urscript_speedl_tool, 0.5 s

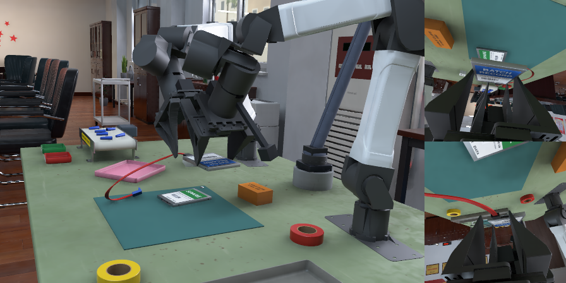R -48 185 822, 36 75 -56, 86 -2 52, 45. L 12 182 757, -30 80 53, -87 0 -50, 69. Camera 309, 1 19 98, 100 -4 0

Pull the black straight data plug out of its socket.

speedl(in_tool([0.002, 0.000, 0.005, -0.01, -0.01, 0.01]), a=5) # right
rq_move(244) # right
speedl(in_tool([0.000, 0.001, 0.000, 0.00, 0.00, 0.00]), a=5) # left
rq_move(55) # left
